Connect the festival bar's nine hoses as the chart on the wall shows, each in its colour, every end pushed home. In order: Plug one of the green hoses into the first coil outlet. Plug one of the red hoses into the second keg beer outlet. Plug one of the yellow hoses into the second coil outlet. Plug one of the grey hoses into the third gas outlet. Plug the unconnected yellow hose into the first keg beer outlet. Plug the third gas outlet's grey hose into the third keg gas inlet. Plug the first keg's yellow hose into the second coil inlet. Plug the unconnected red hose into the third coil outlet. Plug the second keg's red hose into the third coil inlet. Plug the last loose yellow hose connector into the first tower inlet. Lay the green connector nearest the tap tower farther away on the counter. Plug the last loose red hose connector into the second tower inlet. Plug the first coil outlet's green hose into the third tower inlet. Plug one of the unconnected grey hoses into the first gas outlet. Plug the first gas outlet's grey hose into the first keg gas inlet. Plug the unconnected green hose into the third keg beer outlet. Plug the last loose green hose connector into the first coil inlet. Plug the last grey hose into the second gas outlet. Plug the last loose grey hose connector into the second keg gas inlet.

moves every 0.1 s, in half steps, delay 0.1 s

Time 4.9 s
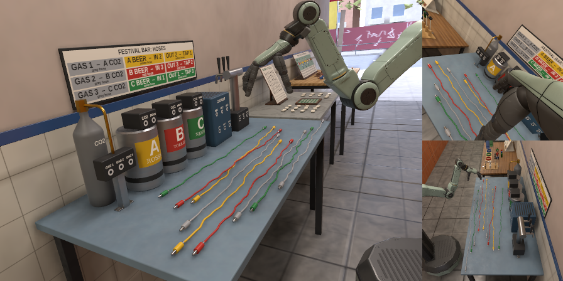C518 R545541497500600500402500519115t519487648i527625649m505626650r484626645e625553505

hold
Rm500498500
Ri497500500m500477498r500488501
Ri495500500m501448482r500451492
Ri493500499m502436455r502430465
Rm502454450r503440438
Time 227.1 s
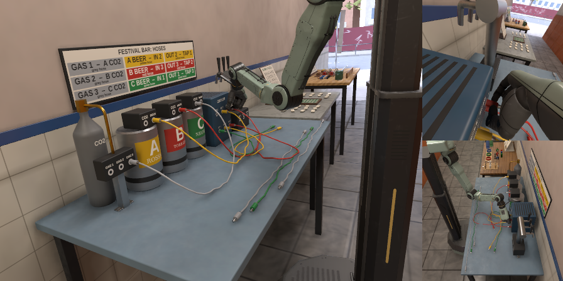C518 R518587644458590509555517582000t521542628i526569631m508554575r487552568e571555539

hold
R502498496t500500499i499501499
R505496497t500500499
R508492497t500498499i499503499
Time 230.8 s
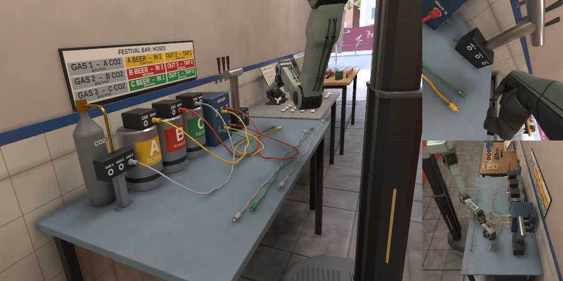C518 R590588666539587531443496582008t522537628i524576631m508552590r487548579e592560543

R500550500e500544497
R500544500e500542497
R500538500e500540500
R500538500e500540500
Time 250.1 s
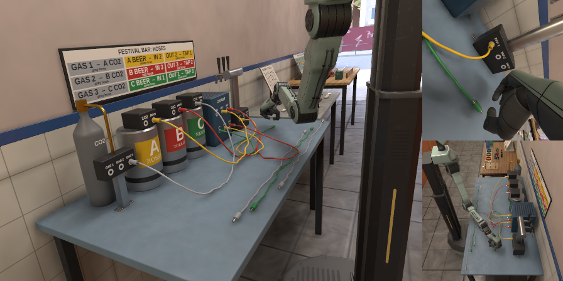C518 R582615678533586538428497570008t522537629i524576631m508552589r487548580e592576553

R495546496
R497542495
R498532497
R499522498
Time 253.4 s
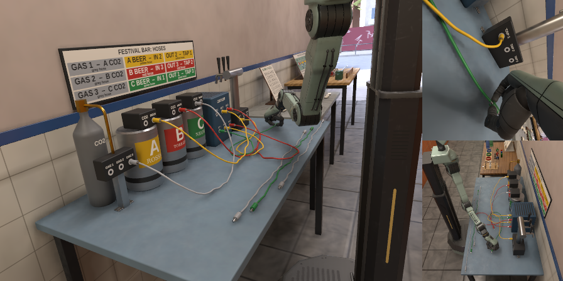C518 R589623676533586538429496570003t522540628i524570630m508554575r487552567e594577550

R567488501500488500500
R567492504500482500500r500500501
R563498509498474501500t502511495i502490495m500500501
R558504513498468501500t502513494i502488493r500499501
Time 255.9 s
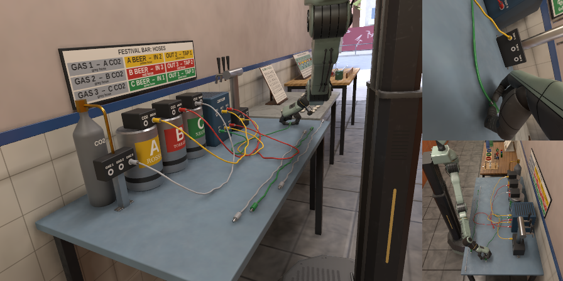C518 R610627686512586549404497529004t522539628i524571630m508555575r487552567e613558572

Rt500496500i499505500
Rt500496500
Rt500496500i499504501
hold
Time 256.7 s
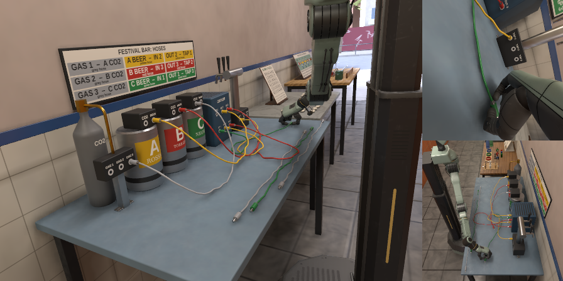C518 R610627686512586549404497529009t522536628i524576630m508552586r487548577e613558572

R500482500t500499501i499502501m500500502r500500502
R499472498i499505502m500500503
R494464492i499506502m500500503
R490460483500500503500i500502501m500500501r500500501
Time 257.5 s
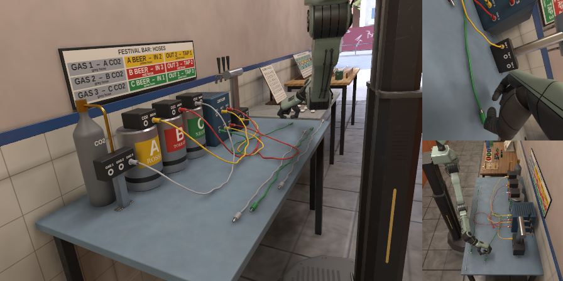C518 R607614679511587548404496529008t522537629i524576631m508552589r487549580e610566564

R457462420492494503500
R451464407491494504500
R444468397488492504500
R439474391488492504500
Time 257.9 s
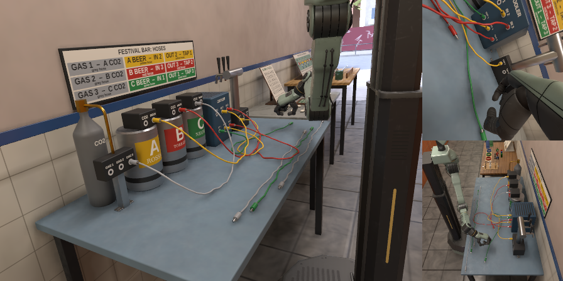C518 R597605662507589545403495525008t522537629i524576631m508552589r487549580e606575552

R440480388488492504500
R440486388486490505500
R440492388486490505500
R439498387487490502500
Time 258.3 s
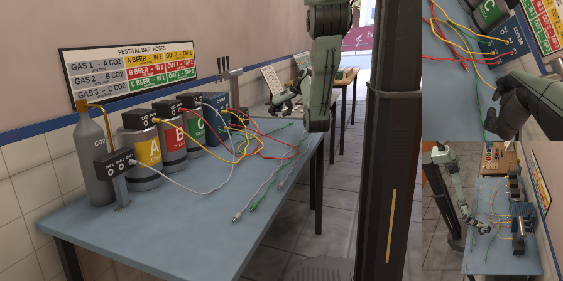C518 R584600637503592538402495519008t522537629i524576631m508552589r487549580e601583538

R438500385486490500500
R438506385486490500500
R439512387486490500500
R437516388486490500500
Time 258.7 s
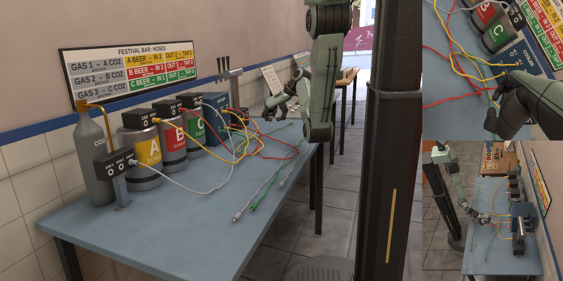C518 R571600612500595530401496513008t522537629i524576631m508552589r487549580e596589522

R437522388486490500500
R439530387484490499500
R441536390486490498500
R447542405487492499500
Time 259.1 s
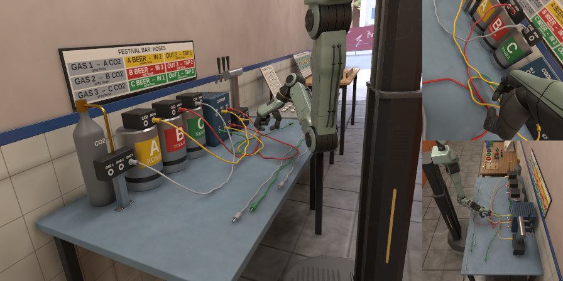C518 R557605587500598521400498506008t522537629i524576631m508552589r487549580e594591504

R457548423490494500500
R469548443493496500500
R480542465
R490532483498498501500
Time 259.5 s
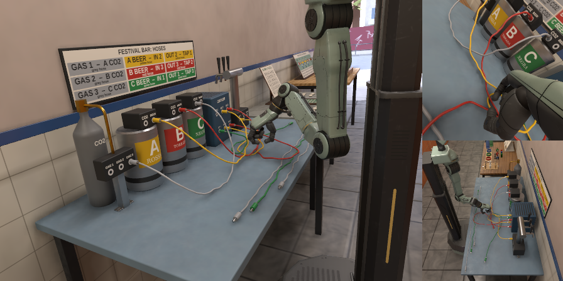C518 R548615569501599514400501502008t522537629i524576631m508552589r487549580e597591489

R497520495
R500510500
hold
hold
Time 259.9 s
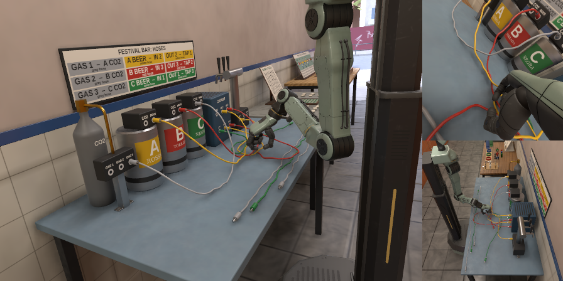C518 R547620567500599513400500501008t522537629i524576631m508552589r487549580e598590486

R499516498
R499532498
R500534500
R500530500
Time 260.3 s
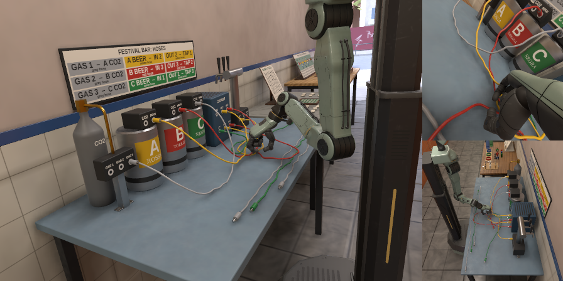C518 R547623567500599513400500501008t522537629i524576631m508552589r487549580e598590485

R500524500
R500516500
hold
hold
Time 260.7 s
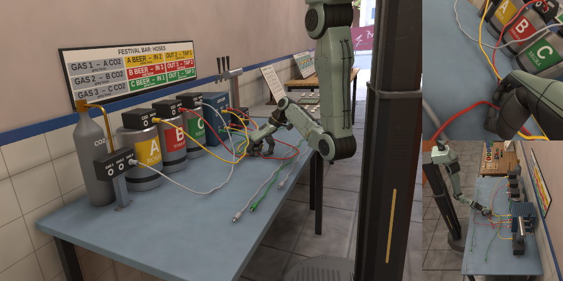C518 R546628567500599513400500501008t522537629i524575630m508552589r487549580e598590483

Rt500501500i500499501
Rt500504500i500496501
hold
Ri500496501
Rt500503500i500496501
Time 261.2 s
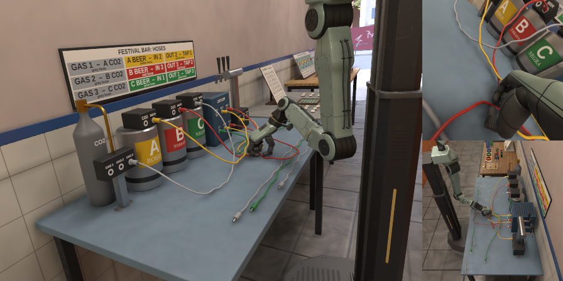C518 R546628567500599513400500501003t522540629i524572630m508552589r487549580e598590483

Ri500496501
Rt500503500i500496501
Rt500504500i500496501
Rt500504500i500496501
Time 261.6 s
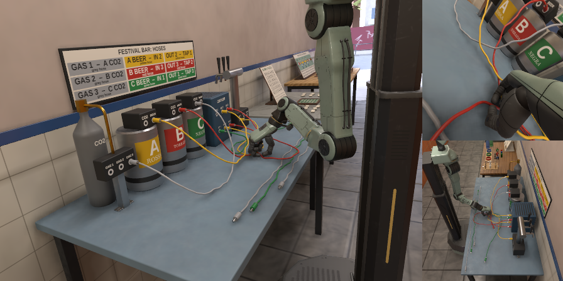C518 R546628567500599513400500501000t522543629i525567630m508552589r487549580e598590483

Rt500504500i500496501
Rt500505499i500496500
Rt500501499i500499500
Rt501509495i502492496m500500499r500500498
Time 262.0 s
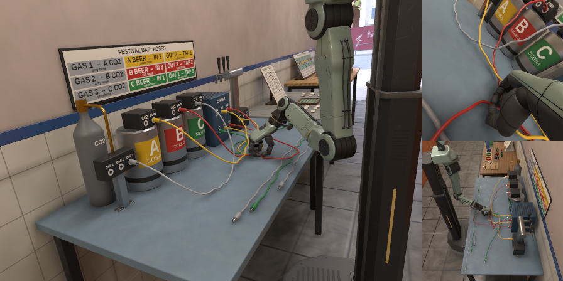C518 R546628567500599513400500501000t522545630i525565631m508552589r487549580e598590483

Rt502518489i503484490m500500496r500500496
Rt504524485i505479486
Rm500500496r500500496
Rm500500496r500500497
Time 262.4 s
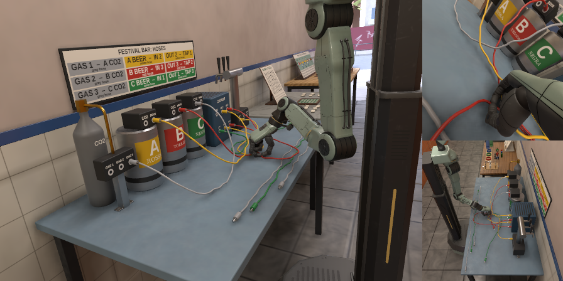C518 R547628567500599513400500501000t523546629i525563630m508552585r487549576e598590483

Rm500500496r500500497
Rm500500496r500501497
Rm500500496r500501497
Rm500500496r500501497
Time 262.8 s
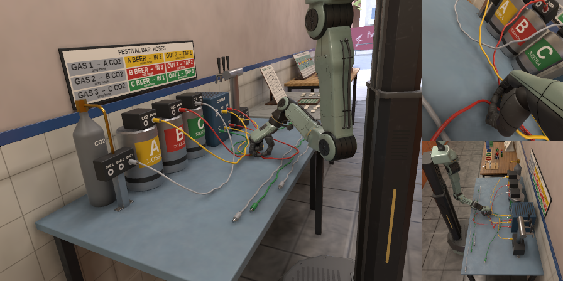C518 R547628567500599513400500501000t523546629i525563630m508552580r487549572e598590483

Rr500501497
Rm500501498
Rr500501498
Rm500502499r500501499
hold
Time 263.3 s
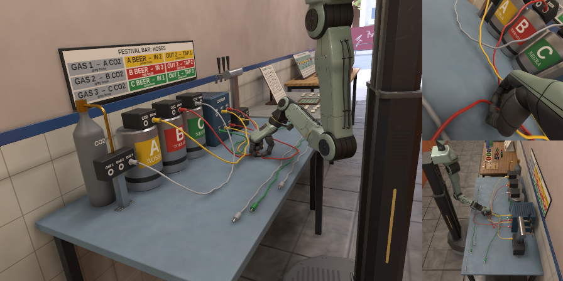C518 R547628567500599513400500501000t523546629i525563630m508554576r487551568e598590483

hold
R503502490500500503500
R506498481500500507500
R511494467501500512500
R515490460502500516500
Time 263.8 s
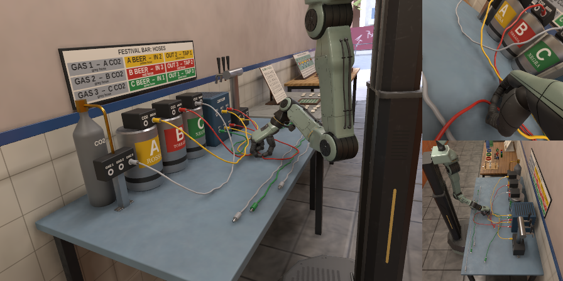C518 R547628564496599513400496501000t523546629i525563630m508554576r487551568e599589480

R517482456501500519500
R519472457500500520500
R519466464500500520500
R516460474500500520500
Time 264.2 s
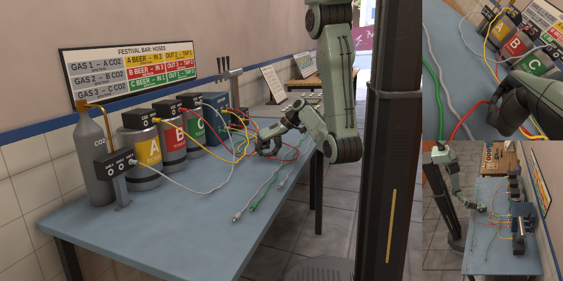C518 R551623555481597514402481501000t523546629i525563630m508554576r487551568e597586468

R512452486498498518500
R509446496497498517500
R506442505499498516500
R505440514499500516500
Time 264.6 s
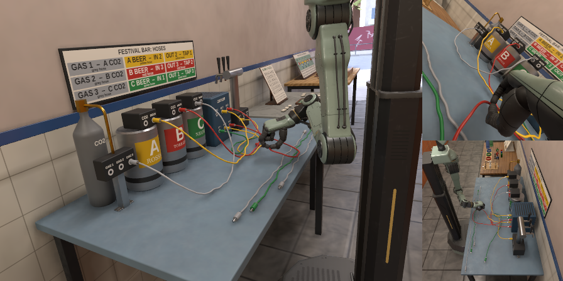C518 R553611552468594514405467501000t523546629i525563630m508554576r487551568e591585465

R507440520499502513500t503523485
R508442521499502513500
R509444523499504513500i505480486
R511450522501508512500
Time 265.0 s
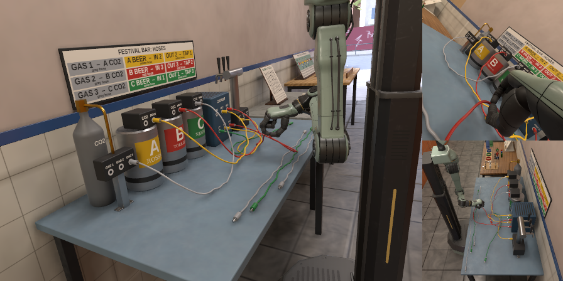C518 R554598556458590514409458502000t523546629i525563630m508554576r487551568e589588473

R510460517500508510500
R509468513501506509500
R507478510502504506500t503522487i504481487m500500499
R506484508501502504500t502518490i503484490r500501499
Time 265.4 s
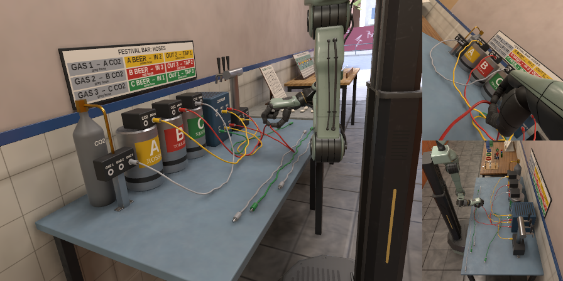C518 R556589560453586517413451506000t523546629i525563630m508554576r487551568e588589478

Rt502514493i503488493m500501498r499501498
Rt501512494i502490494m500500499
hold
Ri502489493m500499501r500500501
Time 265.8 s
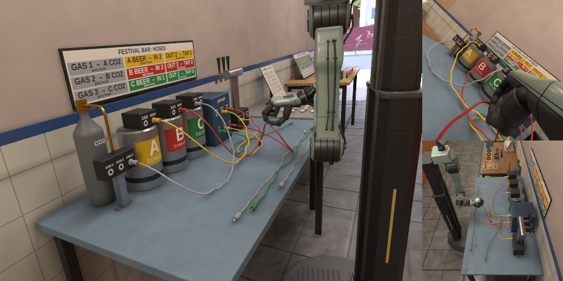C518 R556588561452586517414450507000t523546630i526564632m508555574r486552566e588589479

hold
hold
R500498500500502500500t502512493
R503488500501502504500
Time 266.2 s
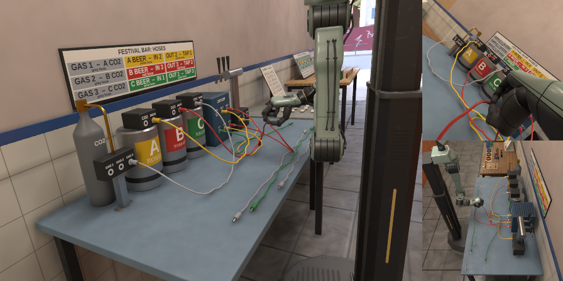C518 R556588561452586518414450507000t522546630i525564632m508554575r486552567e588589479

R507478503502504513500
R511466505503506522500
R513456508503506528500t502513492i503487492
R517452513502508530500
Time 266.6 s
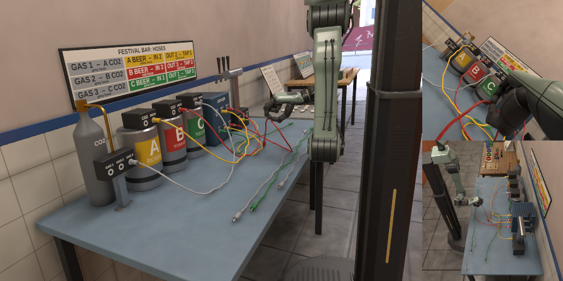C518 R558582562442579521421440509000t522546630i525564632m508554575r486552567e587589479

R521450519504512529500t502516491i503485491
R527452527505514524500t503518489i504483489
R533458536503518518500t503520488i504482488
R535464546501522509500t504522486i505480485
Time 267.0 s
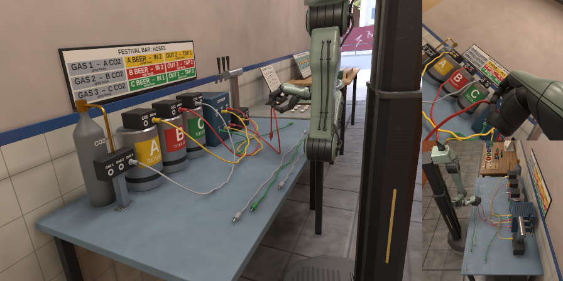C518 R562570567430566529435425514000t522546629i525564631m508554575r486552567e585589482

R538468554500524500500t504524485i505478484
R542474559498524494500
R541480561497524490500
R541484564496524488500t504524484
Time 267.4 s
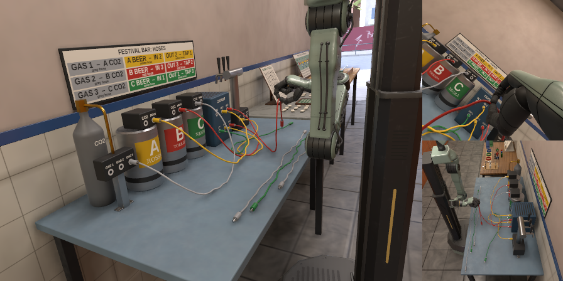C518 R572564580437566540438426526000t522546629i525564631m508554575r486552567e588591489

R540490563493522487500
R538500564491520484500
R535508563492520481500
R533520560490518480500
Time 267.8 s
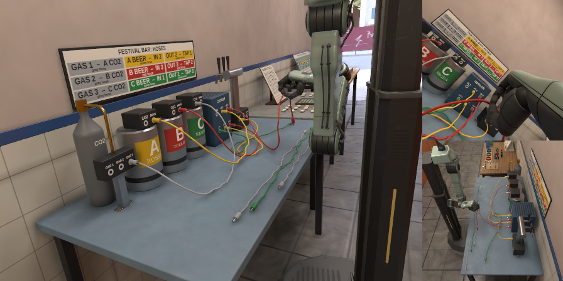C518 R581563594451575544435434539000t522547629i525564631m508554575r486552567e595591500

R531532557488514479500
R527546552485512479500
R521556544484512477500
R514562530484510477500
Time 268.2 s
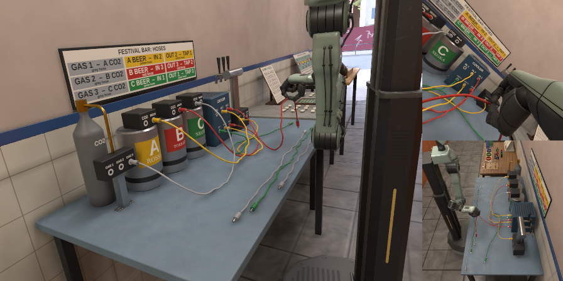C518 R588572606467586540431449552000t522546629i525564631m508554575r486552567e600590510

R506568515485506479500
R496570498486502480500
R488570484487502482500
R481568474488500484500
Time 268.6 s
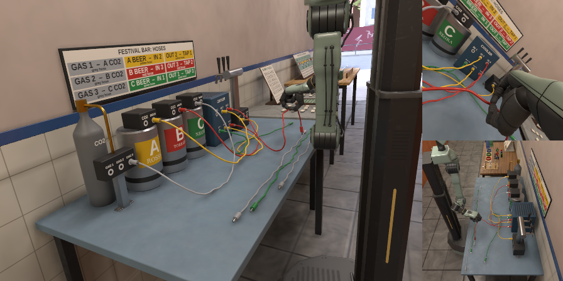C518 R589587608482594531427467560000t522546630i525564631m508554575r486552567e599590511

R477564465488498484500
R474562460488498484500t504522485i505479485
R474560460488500484500t503520487i504481487
R474558460487500485500t502516490i503485490m500501499r500500499
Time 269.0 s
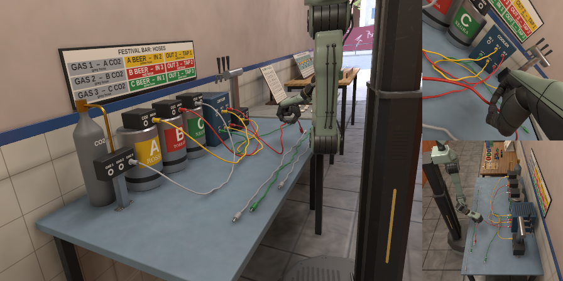C518 R585602600494597522423481561000t522546630i525564631m508554575r486552567e595591501

R473554458487500485500t502513492i503488492
R471552459490500485500
R472554461491500487500t502513493i503488493
R474554460493500493500m500499501r500500501
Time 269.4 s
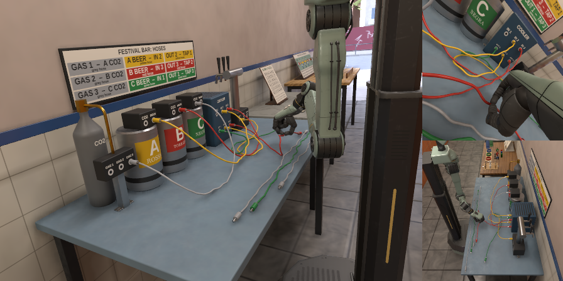C518 R579614591506599513422496563000t522546630i525564631m508555574r486552566e593591491

R476552463497500495500t502513493
R480546468499500498500
R483538476
R488528484
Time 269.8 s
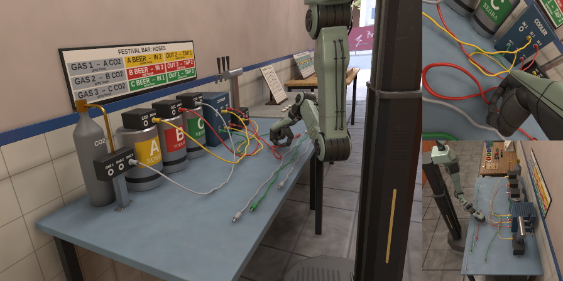C518 R574625583509599510422501563000t522546630i525564631m508554575r486552567e594589480

R493520487
R497510492
Rt502514492
Rt502516491i503486491
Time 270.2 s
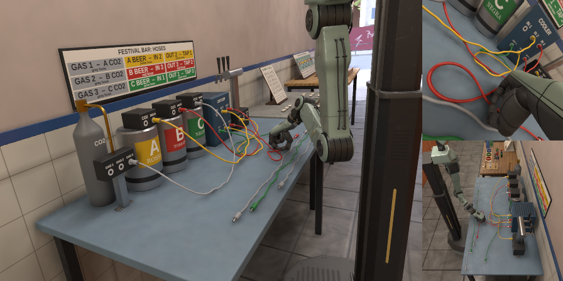C518 R573628581508599510422500563000t522546630i525564631m508554575r486552567e594589476

R499506498t503518489i504484489
R499504498t503522487i504481487
R501492504500496500500t504524485i505479485
R504476512499492498500t504524484i505478484
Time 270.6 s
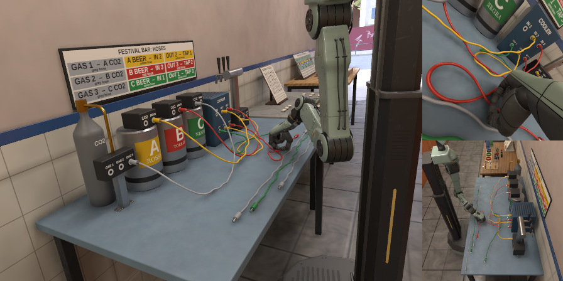C518 R573628581508599510422500562000t522546630i525564631m508554575r486552567e594589476

R508454521499488498500
R511440529500486500500t503521487i504481487
R513428535502482503500t503520488i504482488
R514422537504478509500t503522486i504480486
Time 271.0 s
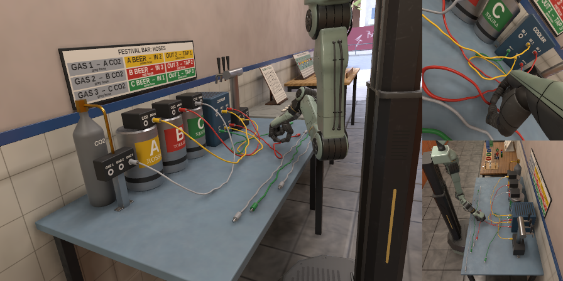C518 R574617586507599511416500555000t522546630i525564631m508554575r486552567e594590485

R513426535507476513500t504524484i505478484
R509438530505476511500
R504472519502480506500
R499512506499486498500
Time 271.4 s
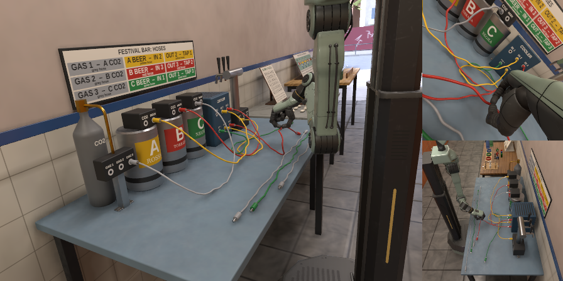C518 R576602593497599516408491539000t522546630i525564631m508554575r486552567e595591502

R493550490496492491500
R489572478494496485500
R487580472496500488500
R487574472498500494500
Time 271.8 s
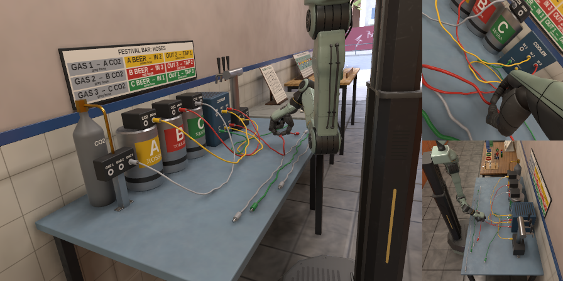C518 R575614590504599513406499534000t522546630i525564631m508554575r486552567e595591501

R490560475
R490546480
R493530487t504523485i505479485
R497518492501500502500t503519489i504483489m500501499r500500499
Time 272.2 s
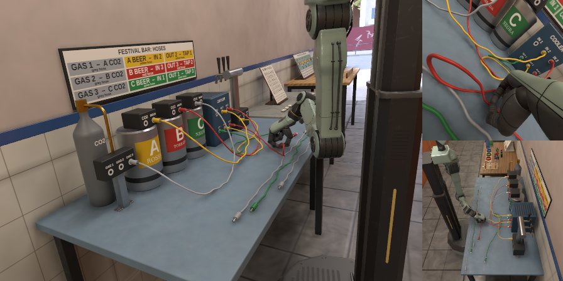C518 R573627585505599512406501534000t522546630i525564631m508554575r486552567e594591491

R499510496t502514492i503487492m500501498
Rm500500499
Rt502516491i503485491m500500501
Rt503518489i504483489r500500501
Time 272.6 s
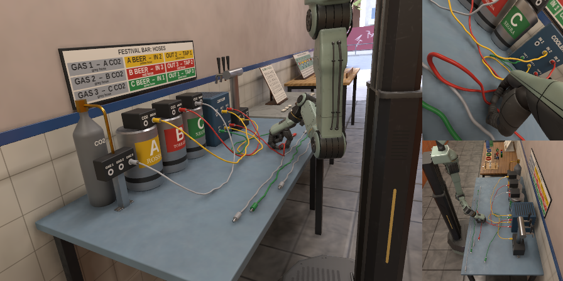C518 R573628585504599513406500534000t522546630i525564631m508555574r486552566e593591489

Rt503520488i504481488m500500501
Rt503521487i504481487
Rt504523485i505479485
Rt504524484i505478484
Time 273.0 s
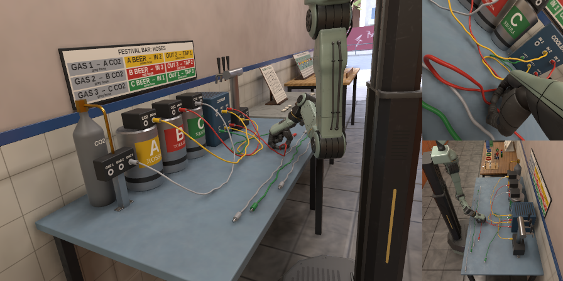C518 R573628585504599513406500534000t522546630i525564631m508555575r486552567e593591489

Rm500500501
Rt503517489i504486489m500499504r501498503
R499504498t501502496i501500496m500499507r500499506
Rt500492499i499511499m500499507r501496509
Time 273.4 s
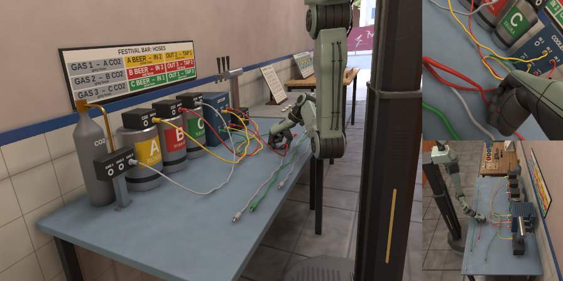C518 R573628585504599513406500534000t522546629i525564631m508554578r486551569e593591489

Rt500490500i498512500m499499510r500499507
Rt500489502i498512502m499499508r500499506
Rt500495501i499508502m500499505r500500504
Rt500499500m500500502
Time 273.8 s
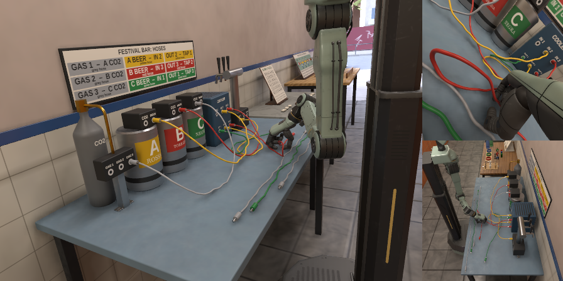C518 R572628585504599512406500534009t522536629i524576630m508552589r486549578e593591489

R500502500t500501500
hold
hold
R500494500i499502502
R501482502i499501502
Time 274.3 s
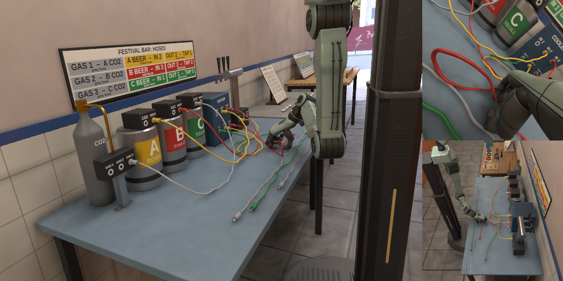C518 R573628585504599513406500534009t522537629i524578630m508552590r487549580e593591489

R501464509i500498501
R503450515i500497499
R506440523i501497499
R509444526
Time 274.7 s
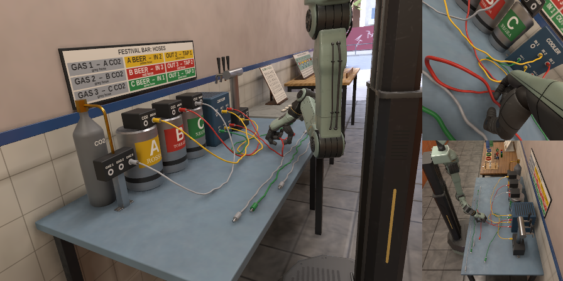C518 R573621586505599513406500534009t522537629i523578632m508552590r487549580e594591493

R507464517
hold
R500500500
hold
